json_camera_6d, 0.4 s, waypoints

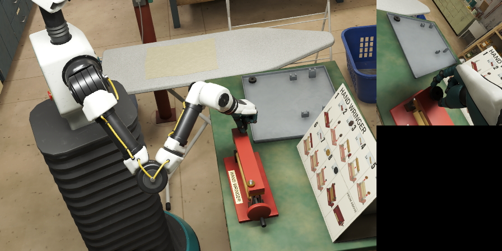R 183 1 1637, 13 74 66, 80 -48 37, 3, tips -3 35 124, 32 63 125, 7 44 73, -9 41 65, -21 40 58. Base. Camera 1291, -14 -74 -66
{"arm": {"position": [0.183, 0.001, 1.637], "rotation": [-0.590, -0.478, 0.651, 0.797, -0.477, 0.371], "gripper": 0.003, "thumb": [-0.003, 0.035, 0.124], "index": [0.032, 0.063, 0.125], "middle": [0.007, 0.044, 0.073], "ring": [-0.009, 0.041, 0.065], "little": [-0.021, 0.040, 0.058]}, "base": [0.000, 0.000, 0.000]}

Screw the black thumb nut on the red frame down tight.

{"arm": {"position": [0.183, 0.001, 1.637], "rotation": [-0.589, -0.478, 0.651, 0.797, -0.477, 0.371], "gripper": 0.000, "thumb": [0.010, 0.034, 0.123], "index": [0.022, 0.063, 0.123], "middle": [0.007, 0.044, 0.074], "ring": [-0.009, 0.041, 0.065], "little": [-0.021, 0.040, 0.058]}, "base": [0.000, 0.000, 0.000]}
